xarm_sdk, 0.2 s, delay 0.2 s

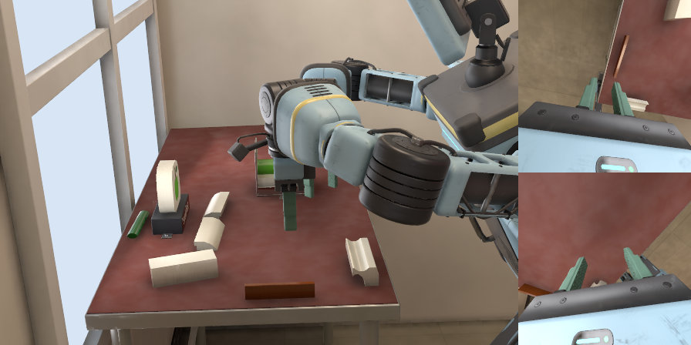R 402 -181 986, 0 0 -100, -71 -70 0, 67. L 477 156 1060, 0 0 -100, 0 -100 0, 28. Base. Camera 491 1270 1556, 3 -94 -34, -100 -1 -5
right.set_servo_cartesian([401.8, -181.0, 985.9, 179.9, 0.0, -45.3])
right.set_gripper_position(521)
left.set_servo_cartesian([477.2, 156.3, 1060.3, -179.7, 0.2, 0.0])
left.set_gripper_position(215)
base.move(0.0, 0.0, 0.0)

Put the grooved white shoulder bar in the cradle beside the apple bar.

right.set_servo_cartesian([372.3, -76.8, 981.3, 179.8, -0.1, -66.6])
left.set_servo_cartesian([477.1, 156.5, 1060.3, -179.8, 0.1, 0.0])
